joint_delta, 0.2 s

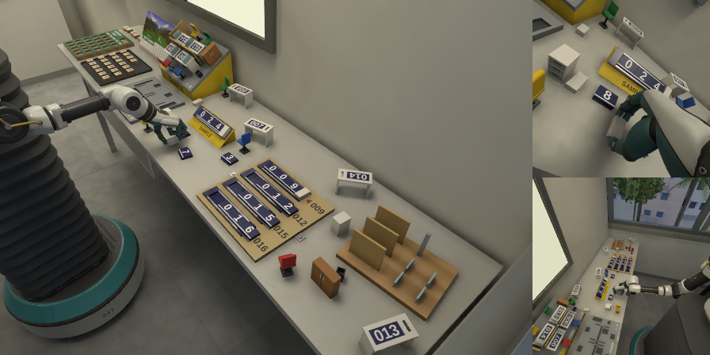R joints 1 11 86 4 -50 12, 452 -322 32, 1 0 -100, 99 -17 1, 35, tips 16 23 124, 23 73 125, 6 73 125, -10 40 62, -21 39 56. Torso joints 458. Base. Camera -21 -1263 754, 52 52 -68, 70 -72 -1

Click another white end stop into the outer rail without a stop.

R509520552518439504485t505545479i497473492m499475490r500500497l501500499
